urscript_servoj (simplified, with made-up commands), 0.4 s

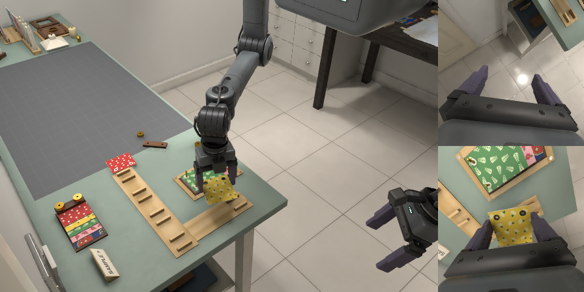R joints -10 5 -30 103 -11 -92 -29, 313 -66 93, 0 0 -100, -94 34 0, 81. L joints -43 100 -39 129 17 -15 -131, 199 347 173, 36 -32 -88, -69 -73 -1, 94. Torso joints 638. Base. Camera 730 524 830, -45 -62 -64, -80 60 -2
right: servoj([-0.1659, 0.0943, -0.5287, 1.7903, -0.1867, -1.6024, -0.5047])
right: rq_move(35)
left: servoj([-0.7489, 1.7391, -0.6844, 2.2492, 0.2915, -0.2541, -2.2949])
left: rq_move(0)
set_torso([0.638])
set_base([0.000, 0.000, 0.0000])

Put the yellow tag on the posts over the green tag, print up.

right: servoj([-0.2402, 0.0721, -0.3244, 1.8396, -0.5744, -1.5915, -1.0914])
right: rq_move(57)
left: servoj([-0.7491, 1.7384, -0.6845, 2.2496, 0.2918, -0.2551, -2.2957])
set_base([0.000, 0.000, -0.0001])
